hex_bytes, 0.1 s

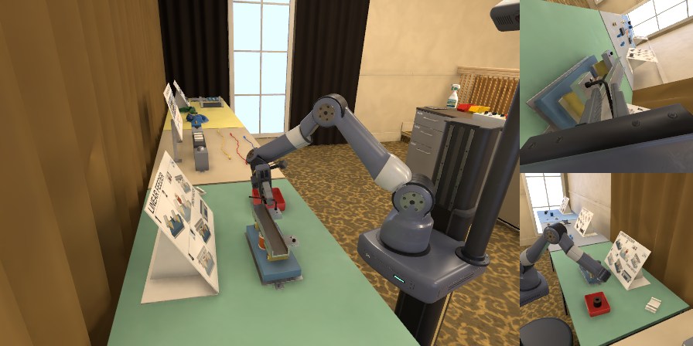R 39 450 874, 19 30 -93, -8 -94 -32, 18. Base. Camera 586, 1 38 93, 100 -2 0

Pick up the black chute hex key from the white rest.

800800800800800800D0A800800800
